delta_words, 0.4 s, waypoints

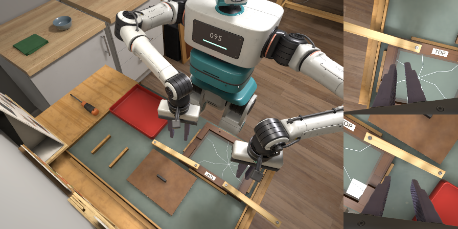R 11 708 422, 1 100 -1, -97 1 25, 42. L 220 708 269, -1 100 1, -97 -1 25, 17. Base. Camera 798, -2 81 59, 100 2 0

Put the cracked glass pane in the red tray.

R right 52 up 3 away 22 cw 21 tipright 1 L right 56 up 3 away 18 cw 22 B500500500
